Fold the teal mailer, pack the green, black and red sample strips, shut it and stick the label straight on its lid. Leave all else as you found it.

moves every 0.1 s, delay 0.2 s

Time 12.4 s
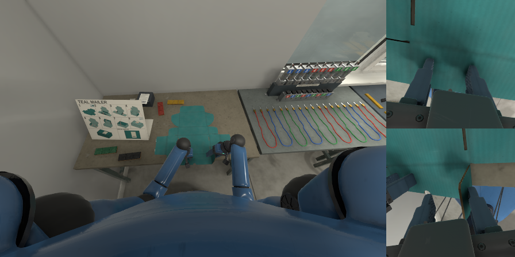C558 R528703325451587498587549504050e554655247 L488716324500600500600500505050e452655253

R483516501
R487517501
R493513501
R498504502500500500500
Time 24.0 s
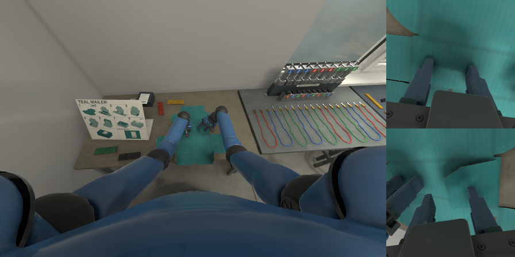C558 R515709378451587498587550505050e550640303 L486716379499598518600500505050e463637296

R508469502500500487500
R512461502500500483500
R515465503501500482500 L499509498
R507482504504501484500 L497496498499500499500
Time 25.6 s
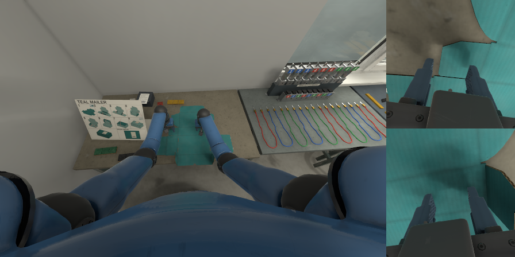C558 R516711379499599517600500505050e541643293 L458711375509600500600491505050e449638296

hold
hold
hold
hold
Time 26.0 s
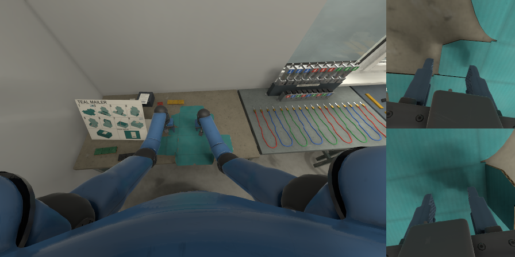C558 R516711379499599517600500505050e541643294 L457711375508600500600492505050e449638296

hold
R500500500
hold
hold
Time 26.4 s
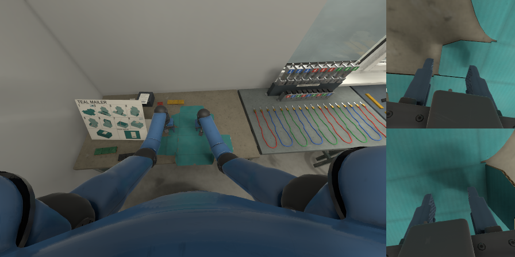C558 R516711379499599517600500505050e541643294 L457711375508600500600492505050e449638296

R500509500 L500507501
R500517501 L501514501
R500517501 L501514500
R500513500 L501509500
R501512499 L504505501
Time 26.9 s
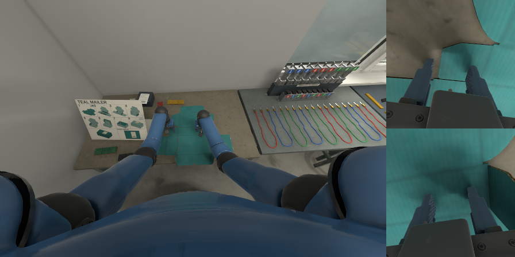C558 R516715380499599517600500505050e540643295 L458714375508600500600492505050e449637298

L507503502
L509503502
L509502502
L507497502
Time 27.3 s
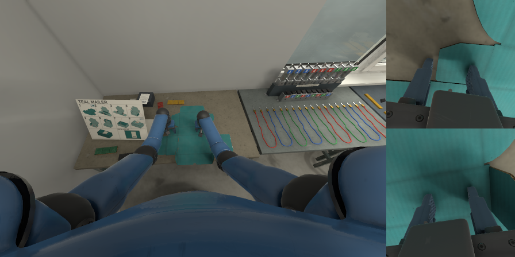C558 R516716381499598518600500505050e540642297 L459716376508600501600492505051e450636300

L506492502
R500512499 L507488502500500499500
L508486502
L510486502
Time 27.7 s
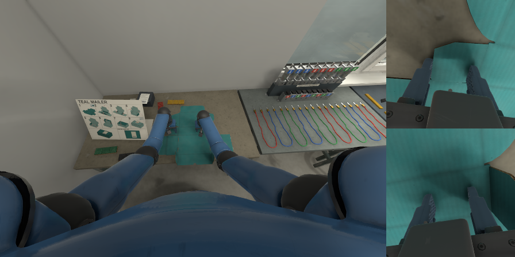C558 R516715381499599517600500505050e541642297 L461714376507600500600493505053e452637299

L510488502
L501499502500500496500
L492511502500500493500
L490519502500500491500
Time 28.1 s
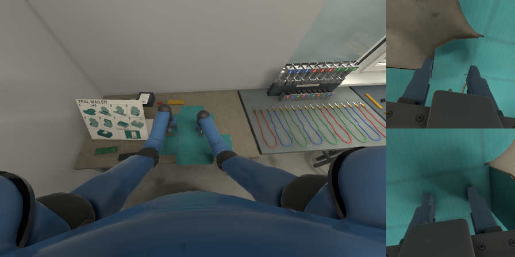C558 R516715381499598517600500505050e540642297 L463708376507600501600493505052e452637298

L493520502500500491500
L499513501500500494500
L505503502500500496500
L508495503500500492500
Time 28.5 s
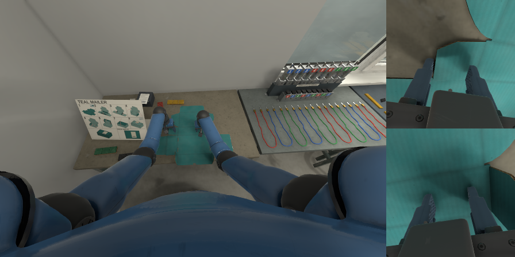C558 R515715381499599517600500505050e540642297 L459714376518598501598482505050e448637299

L508490503501500487500
L510487503501500485500
L514486502500500485500
L518486502500500488500
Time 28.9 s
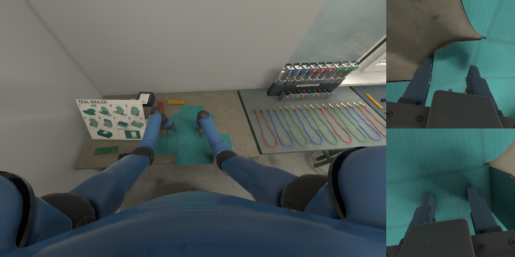C558 R516715381499599517600500505050e540642297 L461712376530595502595470505052e446637298

L521487503500500492500
L523489503500500494500
L523491503500500495500
L525498503
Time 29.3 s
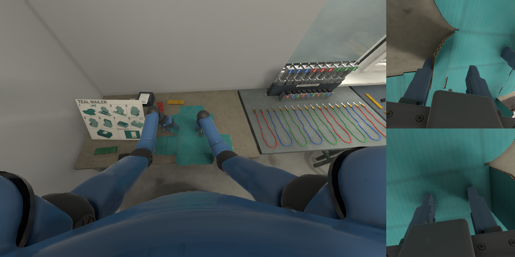C558 R515715381499599517600500505050e540642297 L468705376546589502589454504051e445638297

L527504504
L525508503500500499500
L522513503
L517517502
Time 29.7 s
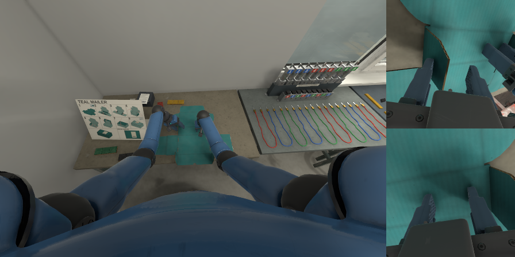C558 R515715381499599517600500505050e540642297 L479703377550587503587450504051e448638298

L512518502
L507513503
L502505502499500501500
L497487502499500507500
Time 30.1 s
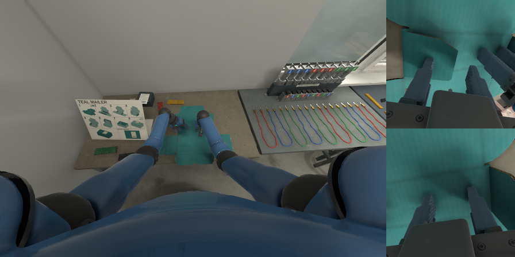C558 R515715381499599517600500505050e540642297 L487709377550587503586450504051e451636300

L492469502499500513500
L487462501499500516500
R501510498 L484464500499500517500
R501496494499500500500 L489480492499500514500
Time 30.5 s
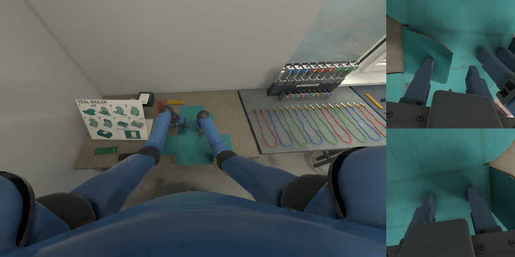C558 R515715381499599517600500505050e540642297 L486703377541591502591459504050e453637298

R501482487496500500500 L496496484499500511500
R502481473492500500500 L499502478499500510500
R506492458488500500500 L500501476499500510500
R518499461490500500500 L500502477500500509500
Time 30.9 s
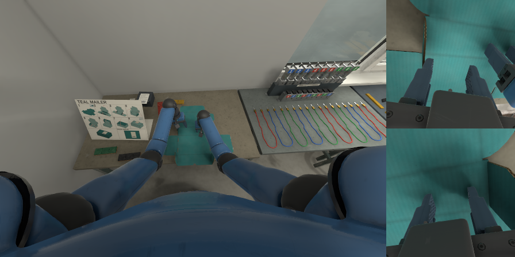C558 R516712377499599514600500505050e541644292 L481694372521598501598479505050e456639292

R532501474494500501500 L500504479500500508500
R542502484497500502500 L500507481499500507500
R546502489498500502500 L499510483499500506500
R547502491499500502500 L497514484500500504500
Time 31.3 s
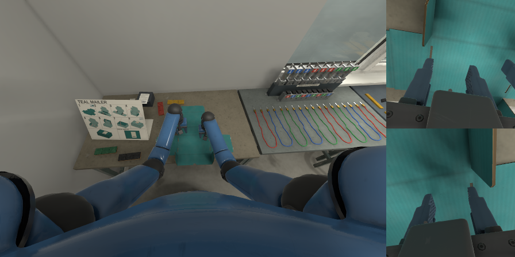C558 R526710362498600501600502505050e548649283 L481695362506600501600494505050e458645284

R547501490 L495518484500500502500
R546500490500500501500 L494520485
R546500490500500502500 L494521486
R547501490500500502500 L494522487
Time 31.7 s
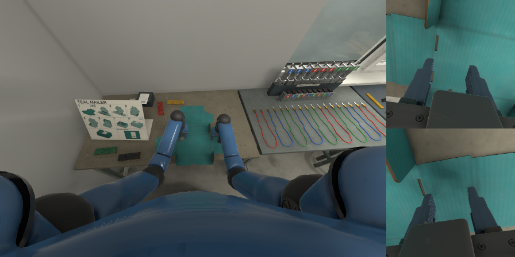C558 R547711357495600500600505505050e554651277 L480702355501600500600499505050e457648277

R544502491 L494521488
R527501495500500500500 L496512493
R509500498500500500500
L500500500
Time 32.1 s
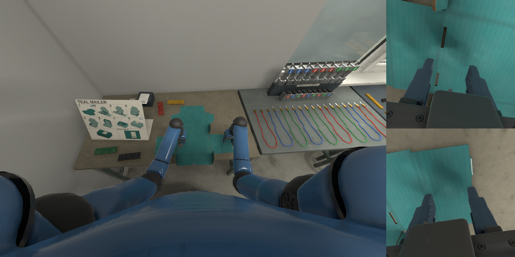C558 R565711354492600500600508505050e558652275 L478710350501600500600499505050e455650273

hold
hold
hold
R499507499 L499509500
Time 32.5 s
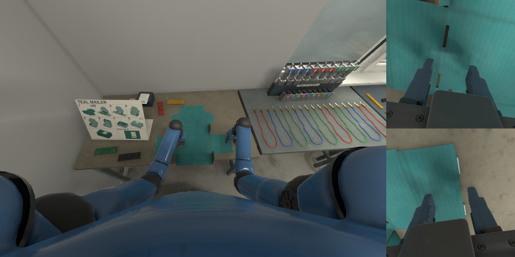C558 R567711353492600500600508505050e559652275 L477712349501600500600499505050e455650272

R498514499 L499518500
R498514499 L499517500
R499509500 L500512500
R496505500 L500512499500501500500
